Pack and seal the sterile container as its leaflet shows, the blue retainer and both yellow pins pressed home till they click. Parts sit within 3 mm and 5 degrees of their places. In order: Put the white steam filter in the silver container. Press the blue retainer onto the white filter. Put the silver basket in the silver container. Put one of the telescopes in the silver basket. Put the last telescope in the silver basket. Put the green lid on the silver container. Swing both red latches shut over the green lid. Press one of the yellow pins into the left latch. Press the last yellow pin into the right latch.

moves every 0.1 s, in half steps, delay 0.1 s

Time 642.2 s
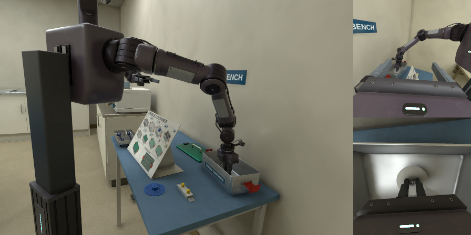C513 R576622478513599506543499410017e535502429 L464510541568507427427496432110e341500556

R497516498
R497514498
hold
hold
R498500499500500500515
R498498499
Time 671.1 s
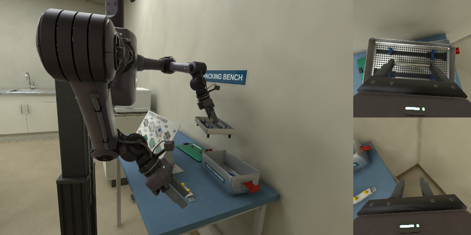C513 R514589376573568492489500401041e467492326 L559558499546588508516500401097e491483557

L554538423500482500500e569506394
L550546426498484499500e553524397
Re500500500 L541558437498486499500
L532564450500488500500
L520562468500490500500
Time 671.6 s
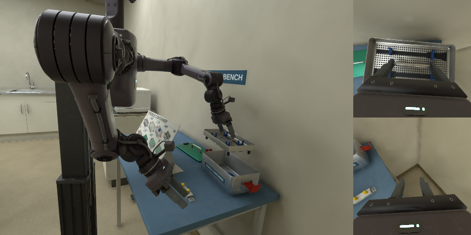C513 R514589376573568492489500401041e467492326 L574572480545588515531501405097e505488530

L506564484498494501500e505548465
L499546496e498544486
L494532502498498501500e497534490
L494514502
hold
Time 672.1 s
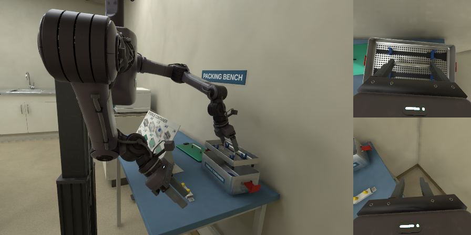C513 R514589376573568492490500401041e467492326 L575584478544588516534500406097e505497525

hold
hold
hold
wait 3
L497496503
hold
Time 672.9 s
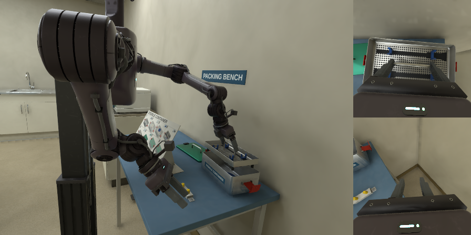C513 R514589376573568492490500401041e467492326 L575584478544588516534500406097e505497525

L497496503
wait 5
L499500502
L499504502
L498510501
L499516498
L498524501
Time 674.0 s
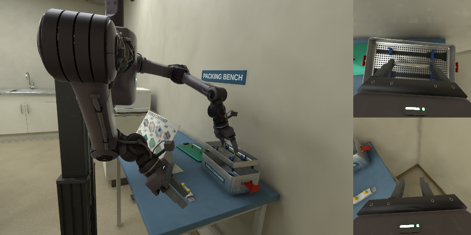C513 R514589376573568492490500401041e467492326 L575587478544588516534500406097e505499524

L497530503
L497538503
L497546503
L496548501
L496546499
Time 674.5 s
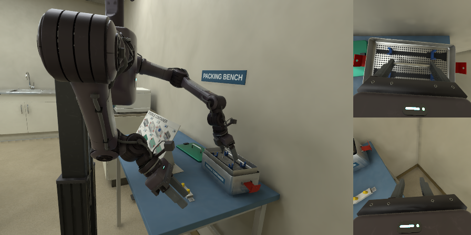C513 R514589376573568492490500401041e467492326 L576598478544588516534500406097e504505522

L496540501
L496532501
L496524501
L497516503
L496512501
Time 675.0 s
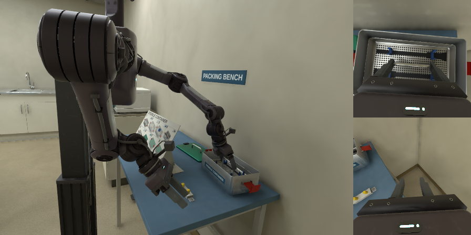C513 R514589376573568492490500401041e467492326 L576609478544588516534500406097e503510518

L496508501
hold
hold
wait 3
L498498501499500498500
L498500501
